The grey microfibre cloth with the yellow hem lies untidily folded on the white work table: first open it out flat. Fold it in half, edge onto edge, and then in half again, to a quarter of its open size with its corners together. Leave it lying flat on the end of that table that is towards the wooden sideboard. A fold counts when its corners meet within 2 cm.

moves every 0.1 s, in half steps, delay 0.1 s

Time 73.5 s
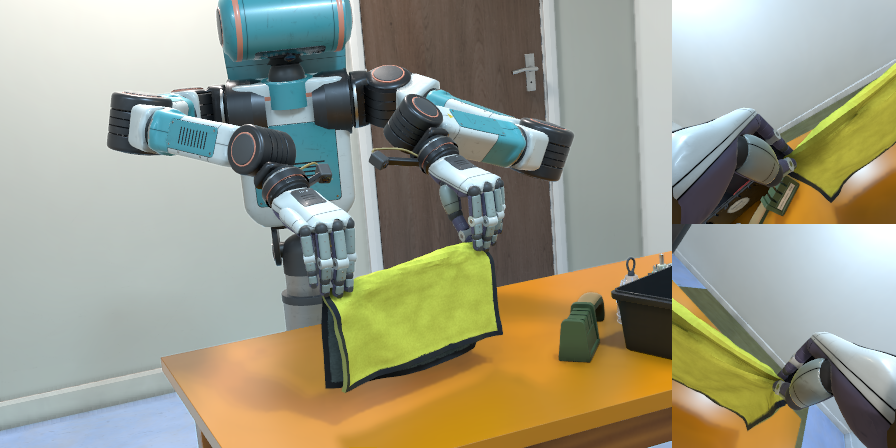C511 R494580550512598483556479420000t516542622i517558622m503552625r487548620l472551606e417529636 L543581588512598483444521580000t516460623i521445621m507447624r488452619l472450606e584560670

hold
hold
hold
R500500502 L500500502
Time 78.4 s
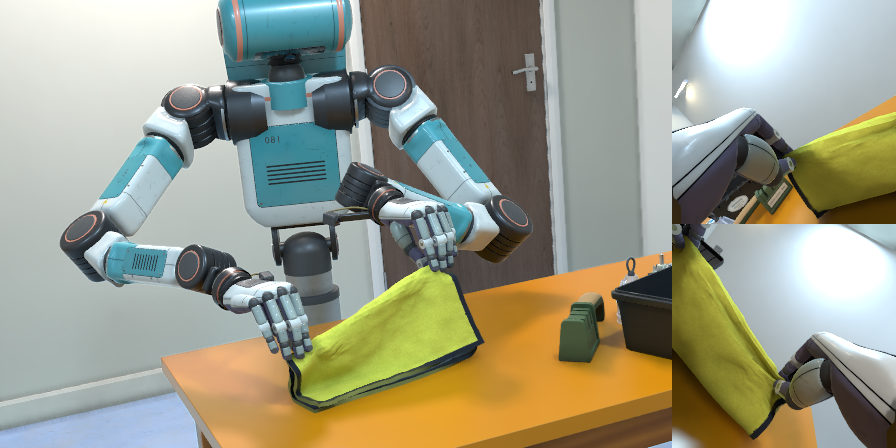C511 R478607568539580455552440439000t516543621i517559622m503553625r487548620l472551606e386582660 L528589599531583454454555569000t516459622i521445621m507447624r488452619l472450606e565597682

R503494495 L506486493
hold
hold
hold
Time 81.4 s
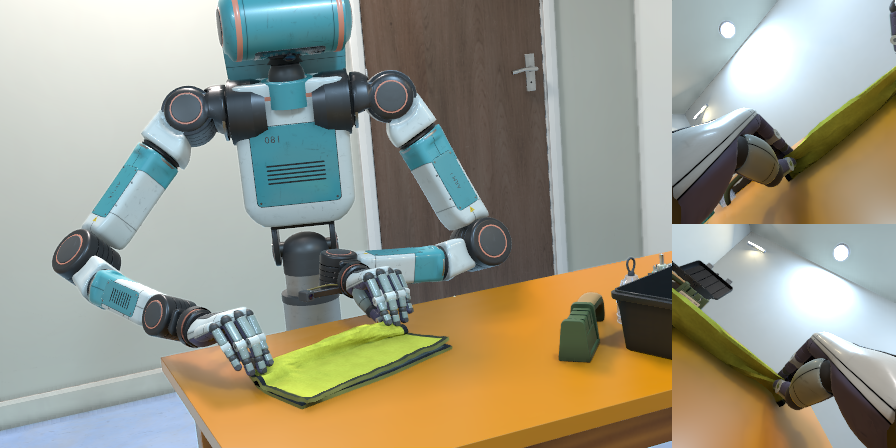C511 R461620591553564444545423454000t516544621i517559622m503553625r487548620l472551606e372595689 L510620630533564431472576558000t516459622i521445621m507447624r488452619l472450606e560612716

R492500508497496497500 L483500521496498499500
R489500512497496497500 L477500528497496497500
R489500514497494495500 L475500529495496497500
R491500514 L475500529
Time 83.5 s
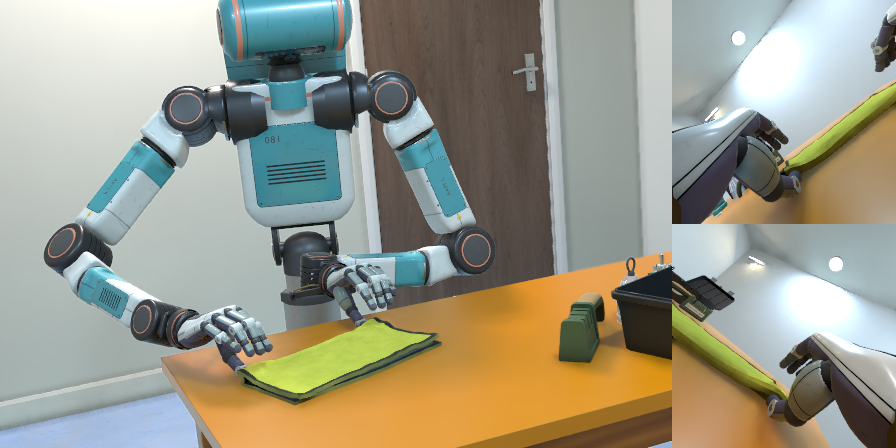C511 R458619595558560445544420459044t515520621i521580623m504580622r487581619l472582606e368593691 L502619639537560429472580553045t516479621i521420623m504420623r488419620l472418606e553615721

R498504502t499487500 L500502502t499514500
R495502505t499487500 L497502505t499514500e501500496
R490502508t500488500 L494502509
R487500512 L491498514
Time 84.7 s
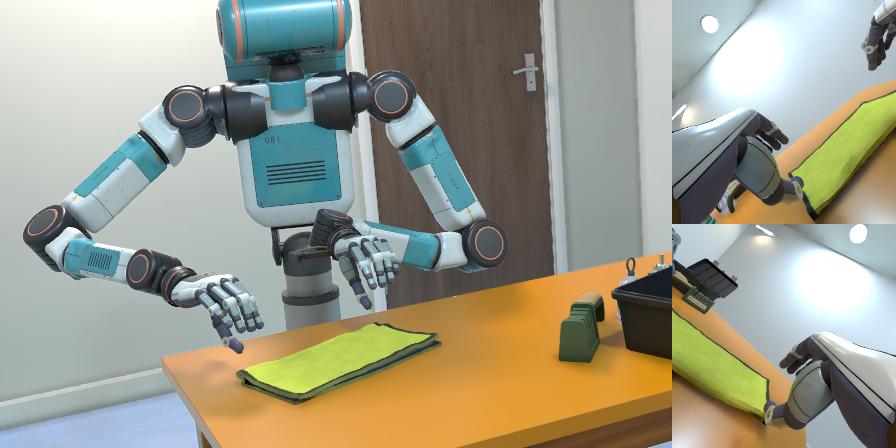C511 R455609597545577454553436445051t515514621i521580623m504580622r487581619l472582606e361583688 L504608636523574437476568570050t515485621i521420623m504420623r488419620l472418606e559613717

R510486492520508519500 L519492441521530505500e564454459
R510488492520508519500 L519494441520532504500e564448459
R510488492519508516500 L519494441520532504500e564442461
R511490494519510514500 L516496444520532502500
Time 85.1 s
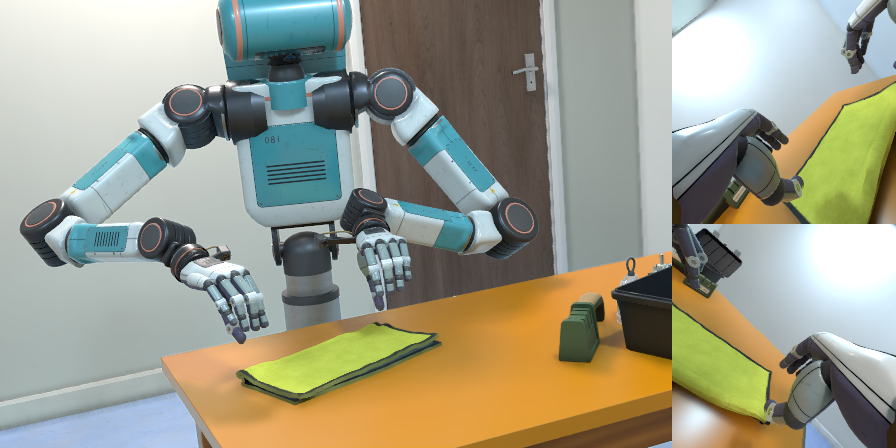C511 R457606596530588465557453432050t515515622i521580623m504580622r487581619l472582606e362578680 L508607623508584446492555583050t515485622i521420623m504420623r488419620l472418606e572603708

R513492499517512514500 L513498450520532502500
R517498506516518512500 L507502459516532500500
R522504513513524507500 L499504469513532495500
R523508517512528503500 L491506476514534493500
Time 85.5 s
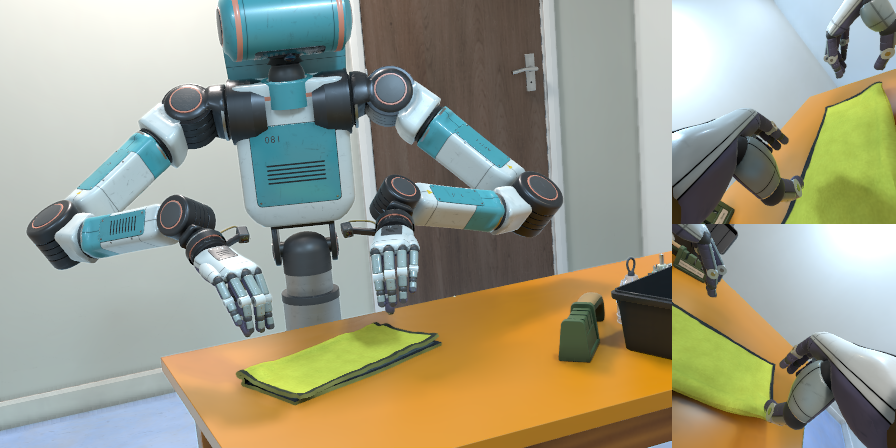C511 R460606596519595474552468421050t515515622i521580623m504580622r487581619l472582606e368579673 L510607613496590457514543589050t515485622i521420623m504420623r488419620l472418606e583590700

R524510520510530502500 L488508479514534493500
R526508520510530502500 L488508481512534492500
R526508520512530503500 L490508481512534490500
R524510520512530503500e546518479 L488508479512534490500
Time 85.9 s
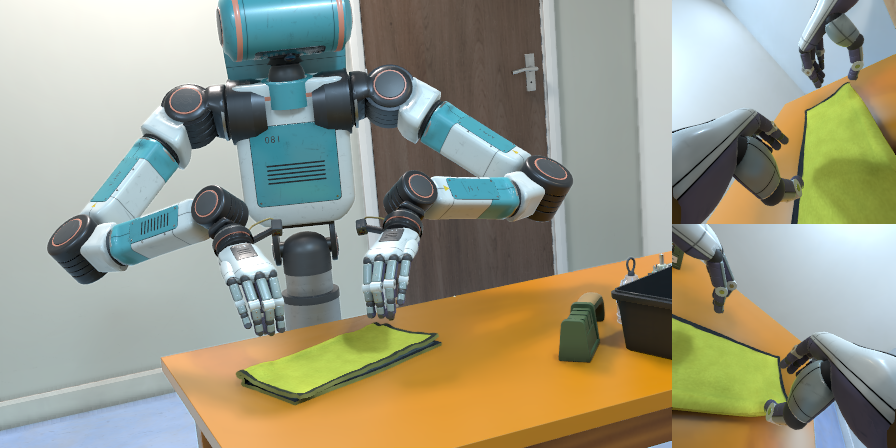C511 R465608601512597478532476409050t515515622i521580623m504580622r487581619l472582606e377586670 L507609609492594468540532586050t515485622i521420623m504420623r488419620l472418606e587582694

R524510520510528502500e534490465 L488508479512534492500
R524508520510528502500e527468453 L488508481512534492500
R524508520512530503500e535472454 L488508481512534490500
R522510519512530503500e543488462 L486508479512536490500
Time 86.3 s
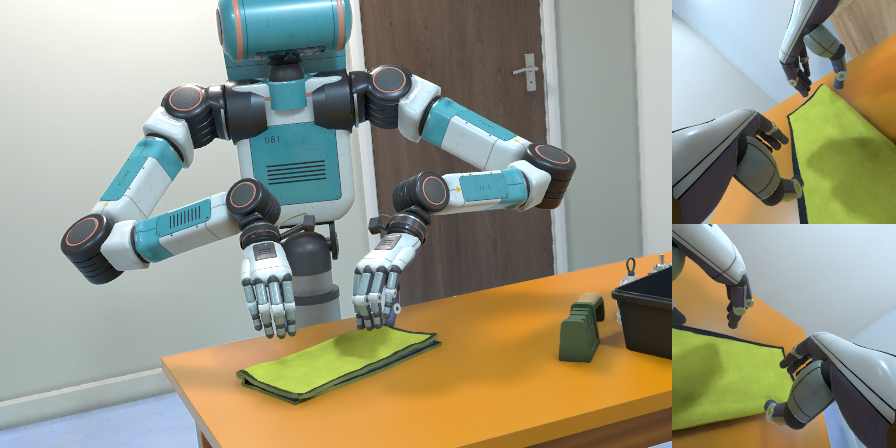C511 R470610605506599484511484402050t515515622i521580623m504580622r487581619l472582606e385584663 L504611604492597479563521575050t515485622i521420623m504420623r488419620l472418606e587575685

R524510522512530503500e548494470 L486508479512536492500
R524508522512530503500e550492470 L488506481512534492500
R524506520510530502500e549490472 L488506481512534490500
R525510518510528502500e549490474 L486508481512534490500
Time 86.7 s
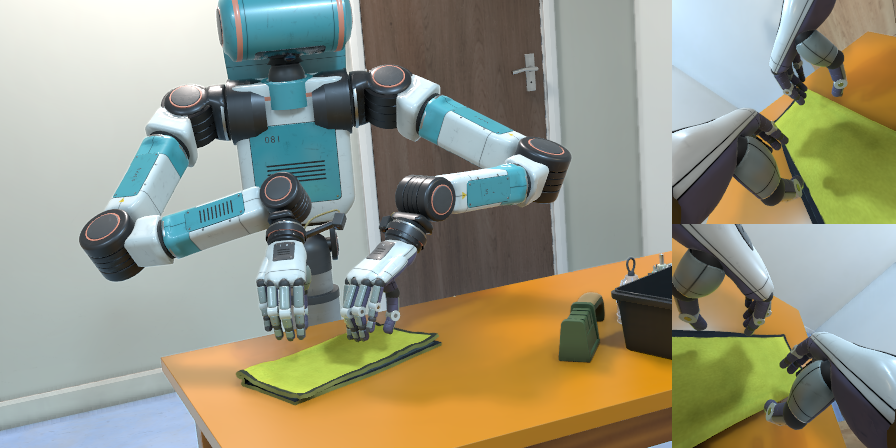C511 R475612610502600492488492401050t515515622i521580623m504580622r487581619l472582606e396582655 L502613600495599490582510557050t515485622i521420623m504420623r488419620l472418606e583570675

R523510517512526503500e546486475 L486506481512532492500
R517506516510522502500e537486480 L489504485510526494500
R512504511506516501500e525490487 L492504490505518495500
R507502506504510501500e516494493 L495502495503510497500
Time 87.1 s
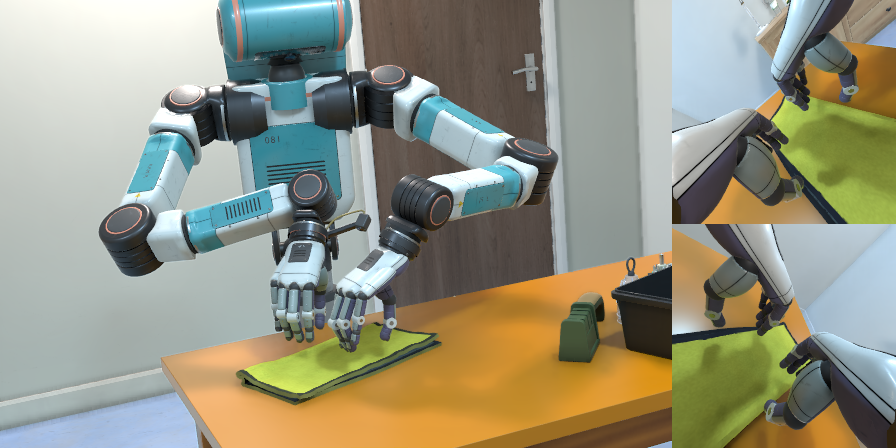C511 R479614614500600498471498404050t515515622i521580623m504580622r487581619l472582606e405579650 L499614596499600499592502539050t515485622i521420623m504420623r488419620l472418606e575569666

R503500503e505496497
hold
L500500502500500500500
hold
R500500500498502498500 L500500502502500500500
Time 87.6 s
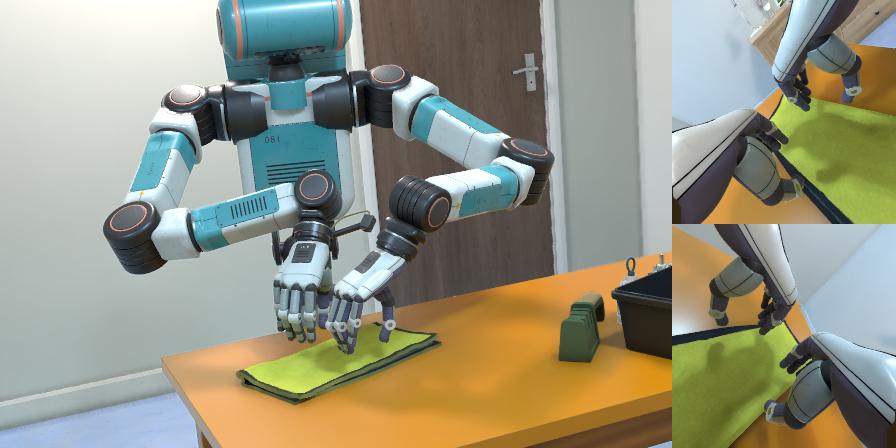C511 R480615614499600500466500406050t515515622i521580623m504580622r487581619l472582606e408579649 L499615596500600500594500535050t515485622i521420623m504420623r488419620l472418606e574568664

R500502502497506495500e496498499 L498502502503496503500
R500508502493512492500e497494497 L495508503507492506500
R500514502490520490500e498496498 L492514507510488508500
R502518502490522490500e500498498 L490516508510486510500
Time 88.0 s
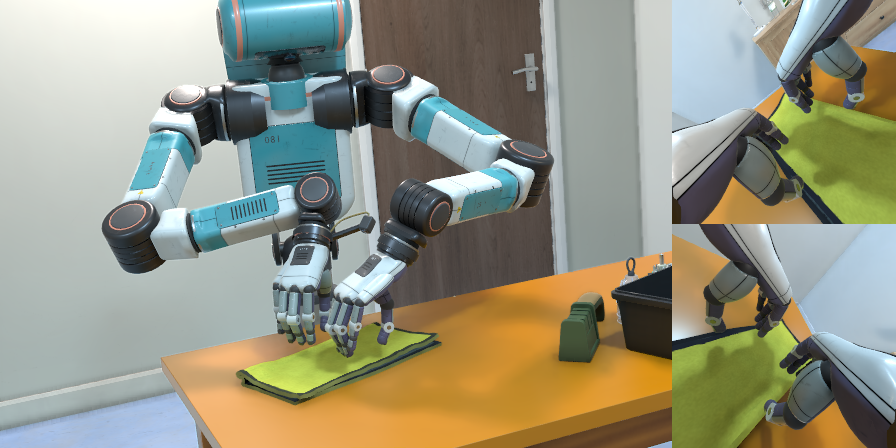C511 R480616614504600496460498408050t515515622i521580623m504580622r487581619l472582606e407578649 L498616596497600504592501539050t515485622i521420623m504420623r488419620l472418606e573569664

R502518502492518490500e502500500 L492518507508488508500
R500518502495512493500 L495520505507494506500
R500520502e498498498 L497520503503498503500
R500516500e499490494 L498516500
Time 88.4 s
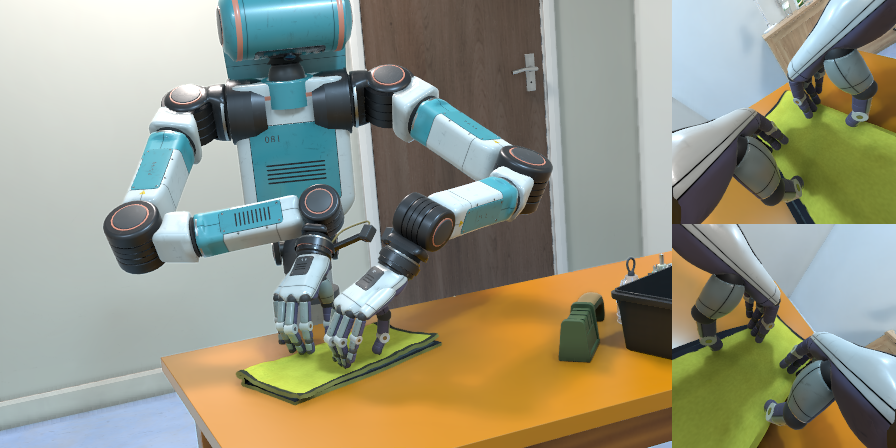C511 R481621615509599491449497414050t515515622i521580623m504580622r487581619l472582606e407578649 L496621598491599510589503545050t515485622i521420623m504420623r488419620l472418606e573572666

R500510500e499488494 L500510500
R500504500e499490494 L500504502
R500502500
L500502500
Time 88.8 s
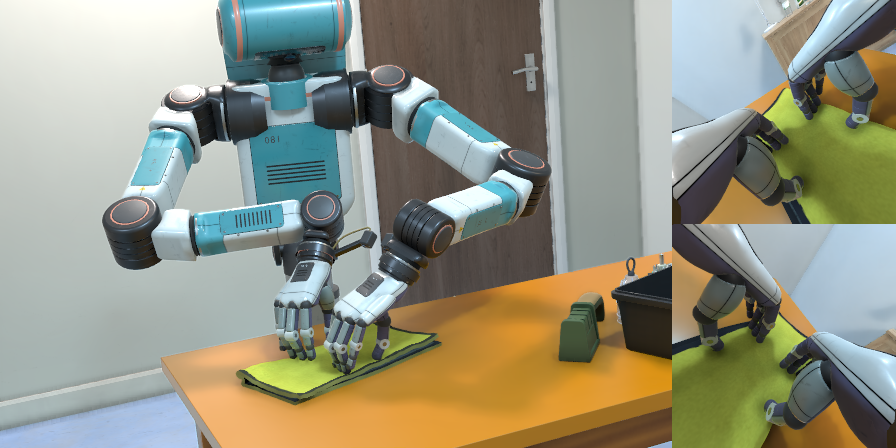C511 R481622614509599491449497414050t515515622i521580623m504580622r487581619l472582606e407576648 L496622598491599510589504545050t515485622i521420623m504420623r488419620l472418606e572573666

Rm500500501
hold
Rt500502500i500496500m500498500r500496500l500497501 Lt500498500i500503500m500503500r500504500l500501500
Rt500504500i500494500m500495500r500495500l500495501 Lt500496500i500505500m500505500r500505500l500503501
Rr500495500 Ll500502501
Ri500495500m500495500r500495500l500495501 Li500505500m500505500r500506499
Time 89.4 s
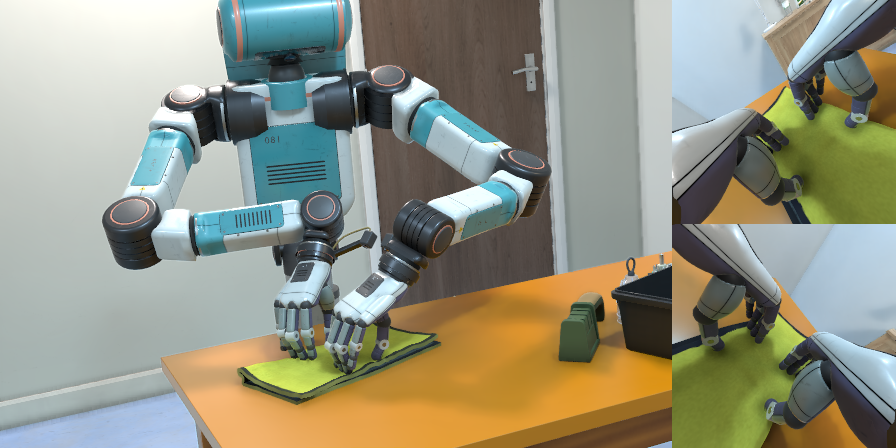C511 R481623614509599491449497414044t515517622i521576623m504577623r487577619l472579607e407576648 L496623598491599510589503545045t515483622i521423623m504423623r488422620l472420607e572573666

Rt500502500i500496500m500495500r500495500l500495501 Lt500498500i500505500m500505500r500506499l500504501
Rt500502500i500496500m500495500r500495500l500494500 Lt500498500i500506500r500506500l500505501
Rt499504500i500496500m500495500r500495500 Lt500497500i500506500m500505500r500505500l500505501
Rt499504500i500496500m499495500r500495500l500496500 Lt500496500i500506500m500505500r500504500l500505500
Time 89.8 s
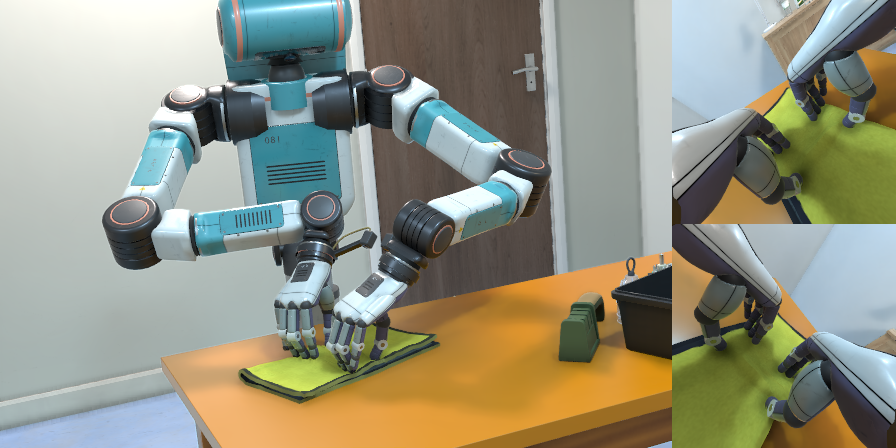C511 R481623614509599491449497414037t516519622i521571623m505572623r487572619l472572608e407576648 L496623598491599510589504545038t515481622i521429623m504428623r488429619l472424607e572573666

Rt500505500i500496500m499495500r500495500l500494500 Lt500496500i500506500m500505500r500505500l500505500
Rt500505500i500496500m500495500r500495500l500494500 Lt499496500i500506499m500505500r500505500l500505500
Rt500505500i500496500m500494500r500495500l501494500 Lt499496500i500506499m500505500r500505500l500506500
Rt500505500i500496500m500494500r500495500l501495500 Lt499495500i500505499m500505500r500505500l500506500
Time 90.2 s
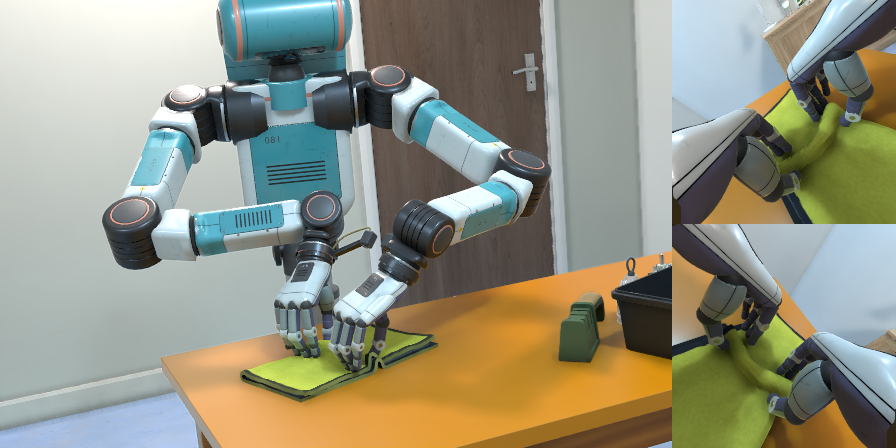C511 R481622614509599491449497414027t515524622i521566623m504567623r487566620l472566608e407576648 L496623598491599510589504545027t515477622i521437623m504433623r488434620l472430608e572573666

Rt500505500i500496500m500494500r500495500l500496500 Lt500495500i500502500m500505500r500505500l500506500
Rt500505500i500495499m500494499r500495500l500496500 Lt500495500m500505500r500505500l500505500
Rt500505500m500494499r500495500l500496500 Lt500495500i500501500m500505500r500505500l500504500
Rt500505500m500494500r500494500l500496500 Lt500495500i500502500m500506500r500505500l500504500
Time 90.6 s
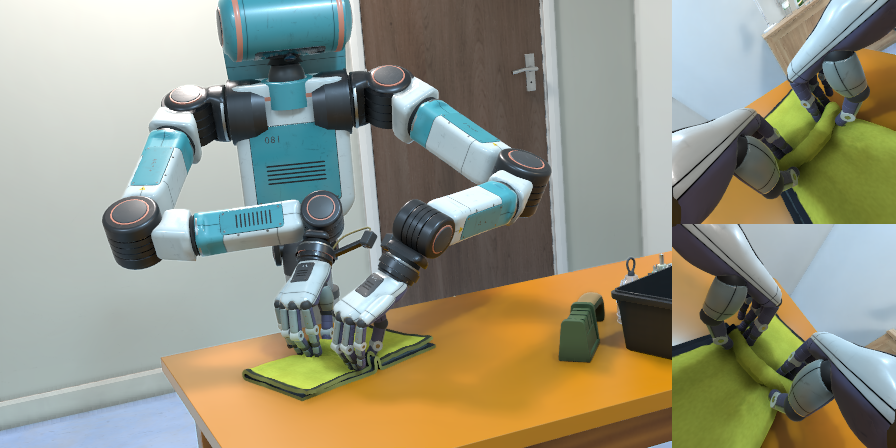C511 R481622614509599491449497414018t515529622i521562623m504562623r487561620l472561608e407576648 L496623598491599510589504545019t515473622i521440622m504438623r488439620l472436608e572573666

Rt500505500m500495500r500494500l500495499 Lt500495500i500504499m499506500r500506500l500504500
Rt499505500m500495500r500494500l500495499 Lt500495500i500504499m499506500r500506500l500504500
Rt499506500m500494500r500494500 Lt500495500i500504499m500506499r500506500l500504500
Rt499506499m500494499r500494500l500499500 Lt500494500i500502500m500507499r500506500l500505499
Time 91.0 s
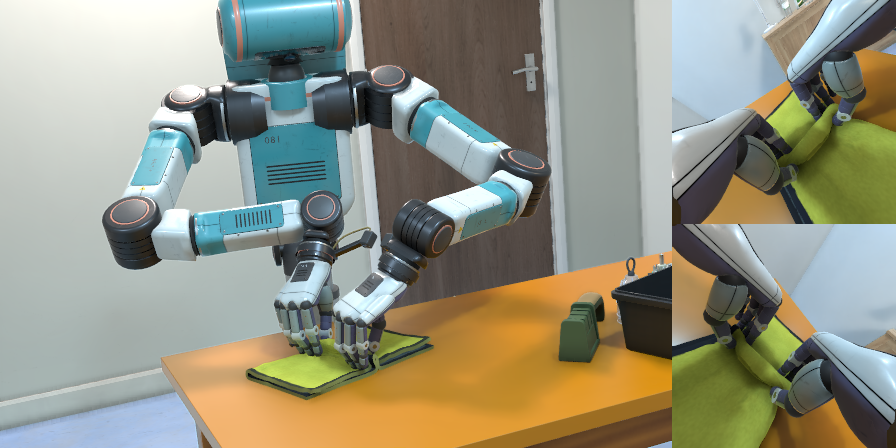C511 R481622614509599491449497414009t515534623i521559622m504556624r487553620l472555607e407576648 L496622598491599510589504545009t515468622i521443622m504444624r488446620l472442608e572573666

Rt500507499m500493499 Lt500493499m500507499r500505500l500505499
Rt500506499i500505501m500498499 Lt500492499i500503499m500507499l500505499
Rt502518493i500497499m500493496r500503499 Lt500497499i500504499m500502499l500501500
Rt504533483i500487496m501488493
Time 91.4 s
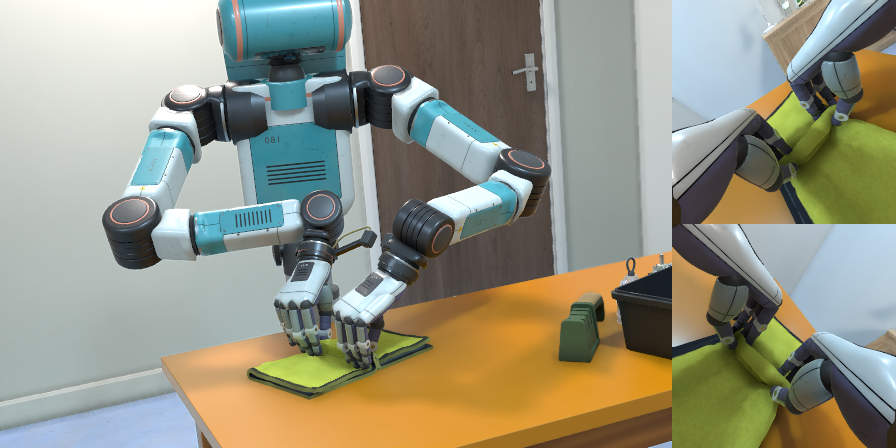C511 R481622614509599491449497414008t515535623i521562622m504555625r487548620l472554607e407576648 L496622598491599510589504545006t515467623i521444621m503447625r488451620l472448607e572573666

Rt506541474i499479493m501483492l500499500 Li500502499l500502499
Li500504499l500503499
Rm500483492
Ri501481493r500499501 Li500496501
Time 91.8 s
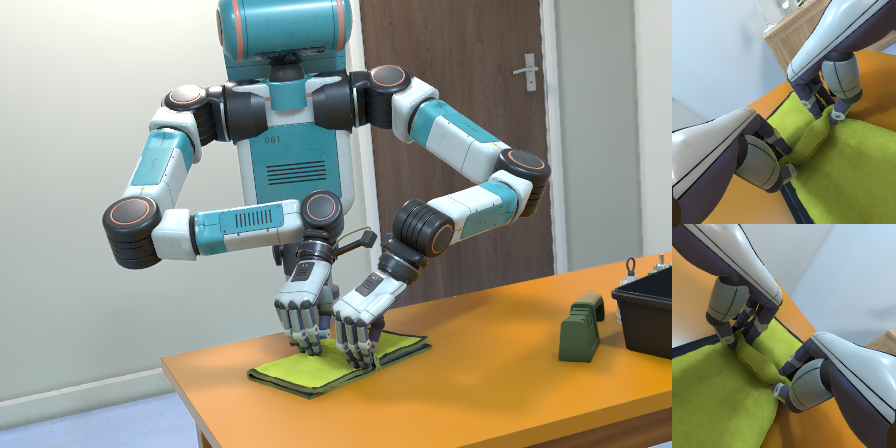C511 R481622614509599490449496414002t516540622i519559622m504555624r487552619l472553607e407576648 L496622598491599510589504545006t516467623i521445621m504447624r488452620l472450606e572573666

Rt506538475m501482491l500499500 Li500499500
Li500503499
Rt505539475i498480492r500498500l500498500 Li500504499
Rm501481491 Li500497501
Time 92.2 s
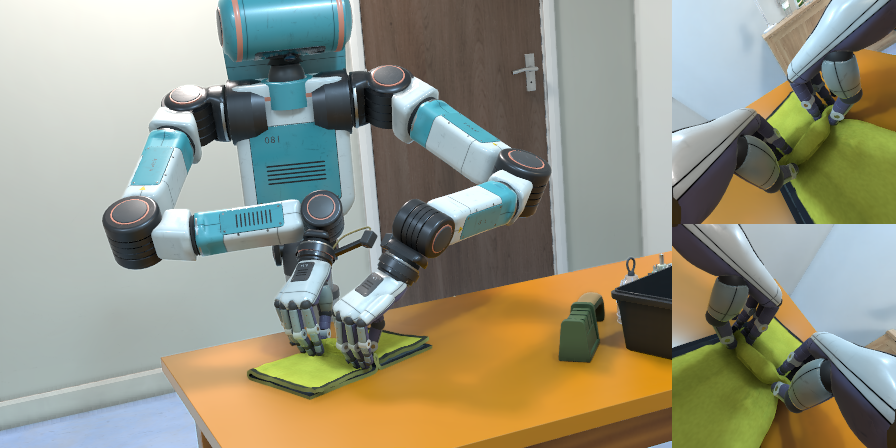C511 R481622614509599491449496414001t517540622i523558622m505555625r487551620l472553607e407576648 L496622598491599510589504545007t516467623i521444621m504447624r488452620l472450606e572573666

Li500498501
Rt505540475r500499500 Li500502499
Rl500499500 Li500505499
Rr500499500
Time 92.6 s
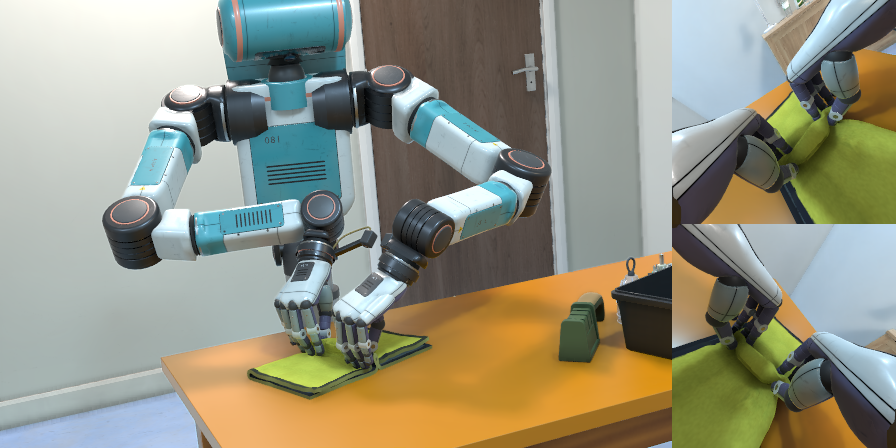C511 R481622614509599490449496414000t518541622i523559622m502553625r487549620l472551606e407576648 L496622598491599510589504545007t516467623i522443621m504447624r488452620l472450606e572573666

Rt504539474i496478491m503482491 Li499497501
Li499499500
Li500503499
Rt503540474 Li500504499
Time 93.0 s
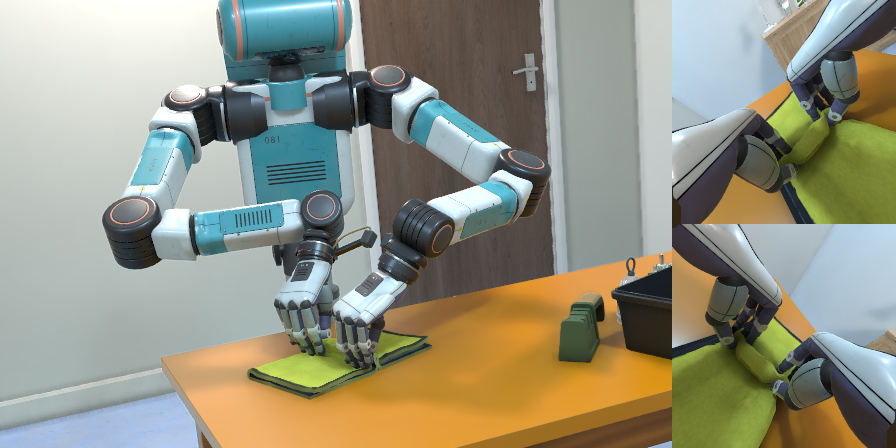C511 R481622614509599490449496414000t519541622i526559622m504553625r487548620l472550606e407576648 L496622598491599510589504545008t516467623i521443622m504447624r488452620l472450606e572573666

Li500498500
hold
Li500501500
Li500498501
Rt503540473
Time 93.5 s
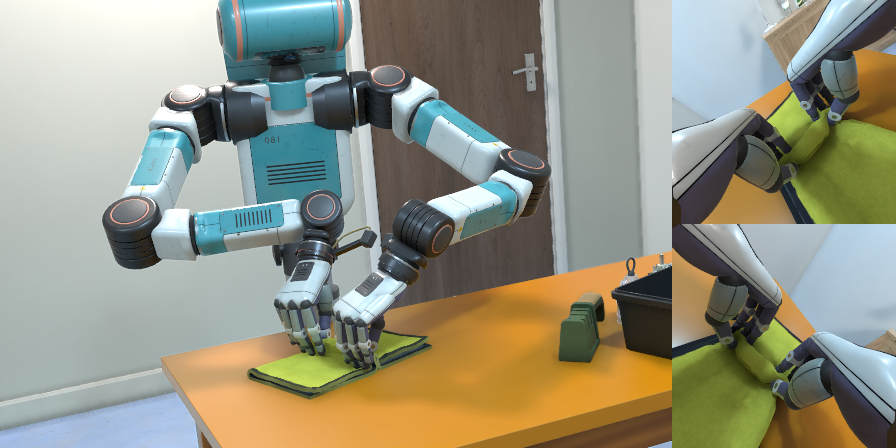C511 R481622614509599491449496414000t520541622i526559622m504553625r487548620l472550606e407576648 L496622598491599510589504545008t516467623i521442622m504447624r488452620l472450606e572573666

Li499500500
Li500504499
hold
Li500504499
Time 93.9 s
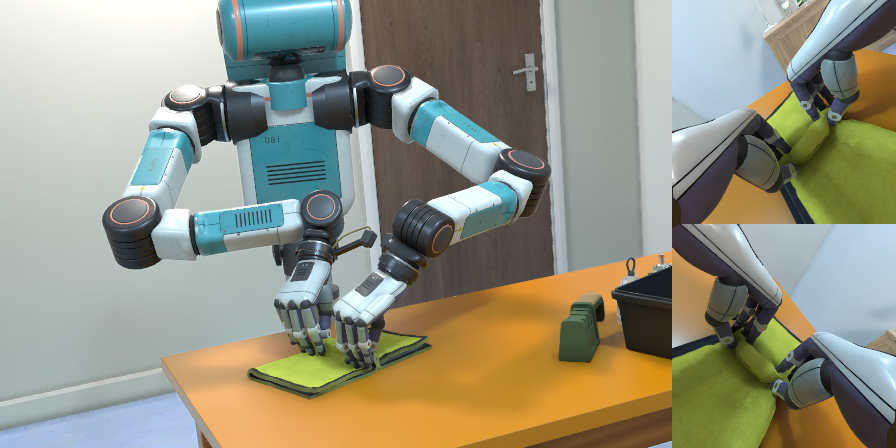C511 R481622614509599491449496414000t520541622i526559622m504553625r487548620l472550606e407576648 L496622598491599510589504545007t516467623i521442622m504447624r488452620l472450606e572573666

hold
hold
Li500503499
hold
hold
Li500497501
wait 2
Li500502499
Li500504499
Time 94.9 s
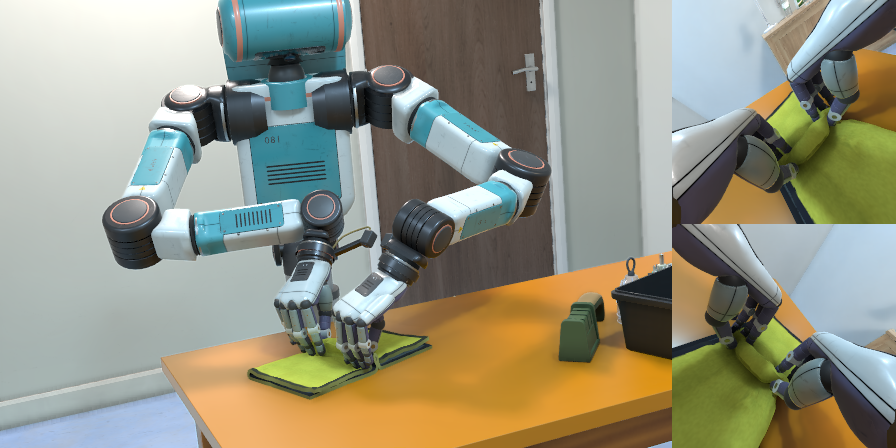C511 R481622614509599491449496414000t520541622i526559622m504553625r487548620l472550606e407576648 L496622598491599510589504545007t516467623i521442622m504447624r488452620l472450606e572573666

Li500503499
Li500498501
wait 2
Li500502499
Li500504499
Li500503499
Li500498501
hold
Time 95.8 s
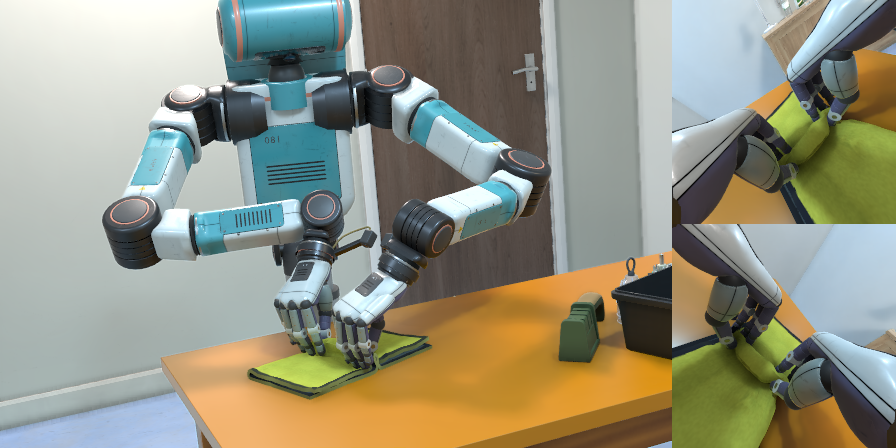C511 R481622614509599491449496414000t520541622i526559622m504553625r487548620l472550606e407576648 L496622598491599510589504545007t516467623i521443622m504447624r488452620l472450606e572573666

hold
Li500502500
Li500504499
Re500486492 Li500505499
Re501454478 Li500504499
Re505432468
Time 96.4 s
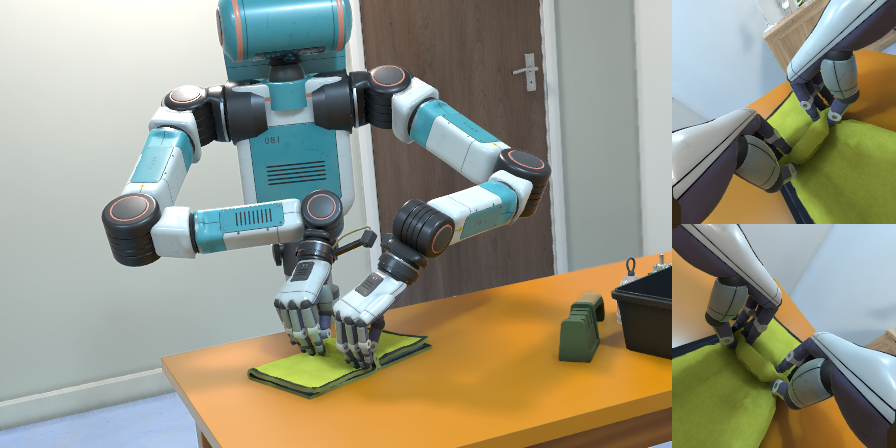C511 R481622614509599490449496414000t520541622i526559622m504553625r487548620l472550606e407575647 L496622598491599510589504545007t516467623i521443622m504447624r488452620l472450606e572574666

Re509424467 Li500504499
Re515422470 Li500505499
Re520420474
Re528418477 Li500505498
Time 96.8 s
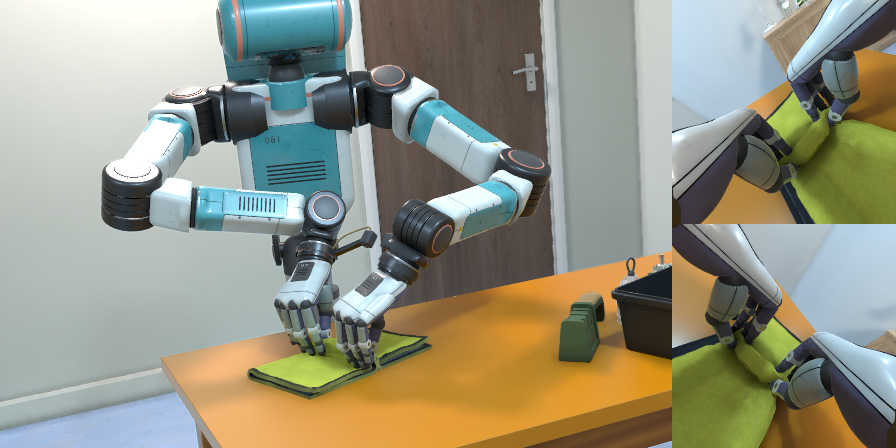C511 R481622614509599490449496414000t520541622i526559622m504553625r487548620l472550606e409558640 L496622598491599510589504545006t516467623i521445621m504447624r488452620l472450606e572573666

R500504502e533418483 Li500505498
Re536420487
Re545420491 Li499501500
Re550422497 Li499494502
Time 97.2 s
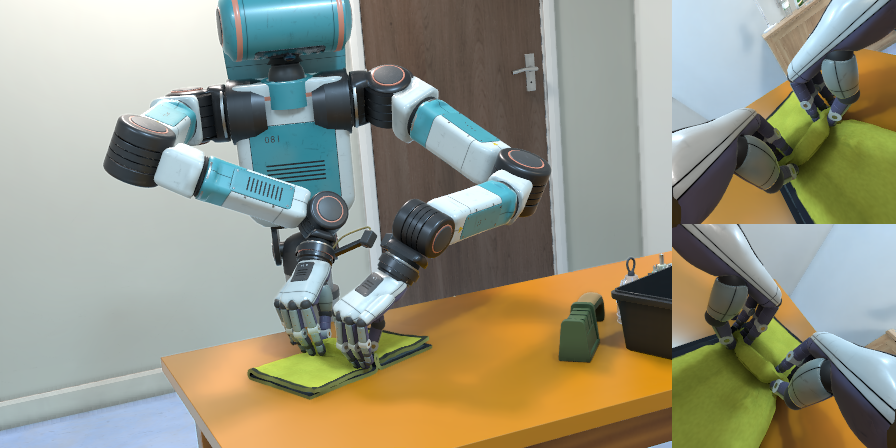C511 R481622614509599490449496414000t520541622i526559622m504552625r487548620l472550606e416540636 L496622598491599510589504545006t516468623i522447620m504447624r488452620l472450606e572573666

Re555422502
R500496502e536444504 L502496500i500499500
R498486500e503474503 L504486501500498500500i500505499
R498470500500498500500e491484502 L502468500500496500500i500504499
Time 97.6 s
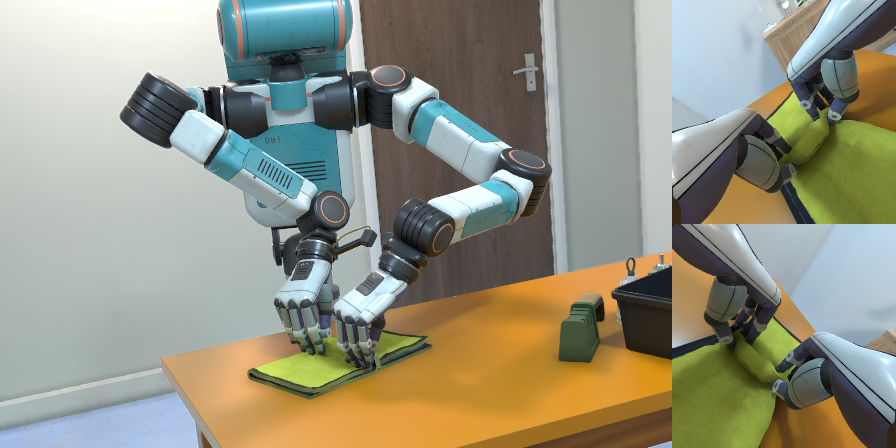C511 R481622614509599490449496414000t520541622i526559622m504553625r487548620l472550606e426525636 L496622598491599510589504545008t516467623i521442622m504447624r488452620l472450606e572573666

R500450500498496502500 L500450500500496500500i500498500
R500440500500496502500 L502440500500496502500i499500500
R498434500500496500500 L502432502498496502500i500504499e513468499
R497436495498492500500 L500434502498494500500e513466499
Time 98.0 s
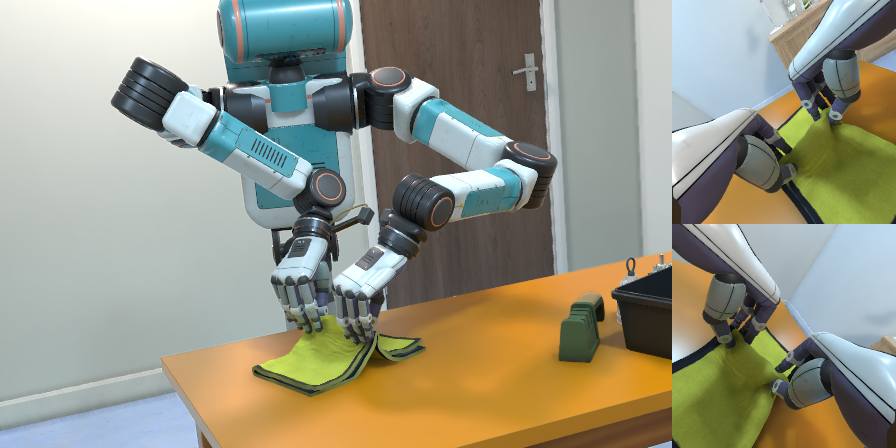C511 R480611614509599490451496413000t520542622i526559622m504552625r487548620l472550606e423518637 L497611598490599509587504548007t516467623i521443622m503447624r488452620l472450606e575570666

R498438489496488501500 L501436496498490500500
R496440481496484499500 L504438491496482499500i500505498
R494438470494476499500 L507434485492476498500i500505498
R494440464492472498500 L506432483492472498500
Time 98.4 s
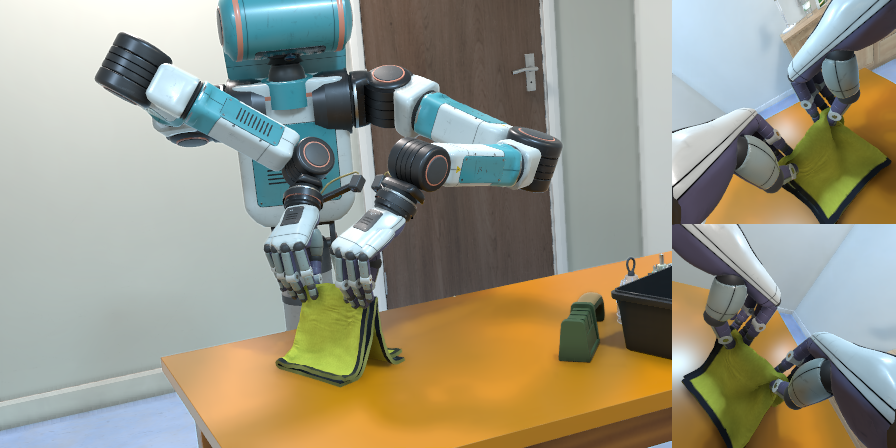C511 R480597611510599488461493408000t520542622i526559622m504552625r487548620l472550606e417508640 L497597596490599505582505557006t515468623i522446621m503447624r488452620l472450606e577563665

R495444460493470496500 L504436480492472498500t500496499i499501500
R496454454493470496500 L508450475493470496500i499493502
R497468448493470494500 L506462471493468496500i499494502
R503482441493468494500 L507478467493468494500i500499500
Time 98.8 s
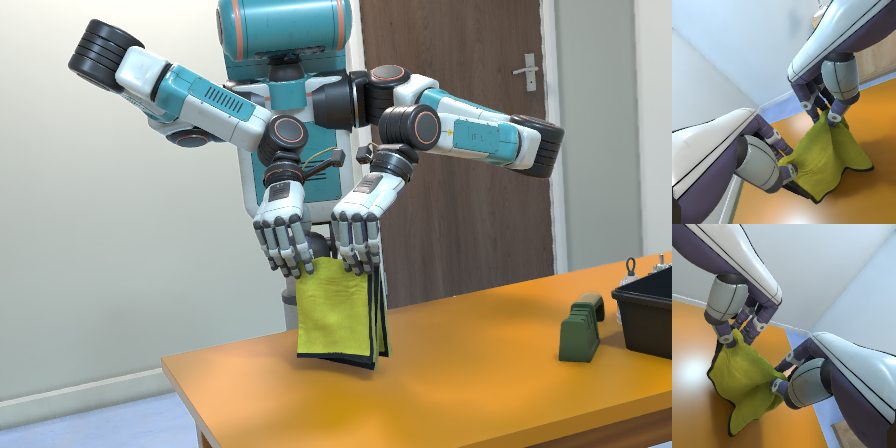C511 R479586602515598486480489403000t521542622i526560622m504551625r487548620l472550606e406502644 L499585592491600498569507572007t514468623i521445621m503447624r488452620l472450606e578558664

R506494436493466494500 L506488462493468494500i500504499
R506500434493466492500e480518500 L507494461495468495500i500503499
R506500434493468492500i493477491 L509494459495466493500i500498500
R509498432495468493500 L509494461493466492500i499500500
